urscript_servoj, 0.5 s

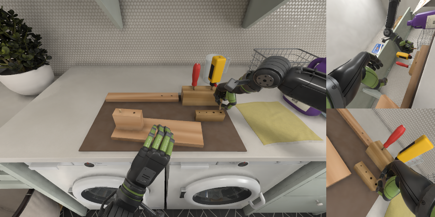R joints 95 59 -86 105 76 -65 30, 529 -237 78, 0 -1 -100, 94 33 0, 0, tips 18 35 106, 19 53 108, 7 44 65, -10 41 58, -22 41 53. L joints -20 8 -35 139 -36 -2 -12, 358 3 102, 99 -14 -4, 5 60 -80, 38, tips 15 -20 124, 21 -73 125, 4 -73 125, -12 -74 122, -28 -76 109. Torso joints 458. Base. Head 0 41. Camera 105 -3 437, 75 0 -66, 0 -100 0
servoj([1.6547, 1.0242, -1.4957, 1.8395, 1.3266, -1.1386, 0.5282]) # right
rq_move(255) # right
set_thumb([0.018, 0.035, 0.106]) # right
set_index([0.019, 0.053, 0.108]) # right
set_middle([0.007, 0.044, 0.065]) # right
set_ring([-0.010, 0.041, 0.058]) # right
set_little([-0.022, 0.041, 0.053]) # right
servoj([-0.3492, 0.1391, -0.6064, 2.4278, -0.6242, -0.0277, -0.2129]) # left
rq_move(155) # left
set_thumb([0.015, -0.020, 0.124]) # left
set_index([0.021, -0.073, 0.125]) # left
set_middle([0.004, -0.073, 0.125]) # left
set_ring([-0.012, -0.074, 0.122]) # left
set_little([-0.028, -0.076, 0.109]) # left
set_torso([0.458])
set_base([0.000, 0.000, 0.0000])
set_head([-0.0009, 0.7193])

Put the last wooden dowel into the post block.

servoj([1.7925, 0.7972, -1.4771, 1.8799, 1.3208, -1.3262, 0.8195]) # right
set_thumb([0.018, 0.039, 0.104]) # right
set_index([0.020, 0.049, 0.106]) # right
set_ring([-0.011, 0.041, 0.058]) # right
set_little([-0.021, 0.041, 0.053]) # right
servoj([-0.3471, 0.1391, -0.6089, 2.4287, -0.6248, -0.0314, -0.2134]) # left
set_index([0.021, -0.073, 0.126]) # left
set_little([-0.028, -0.075, 0.109]) # left
set_base([0.000, 0.000, 0.0001])
set_head([-0.0036, 0.7189])
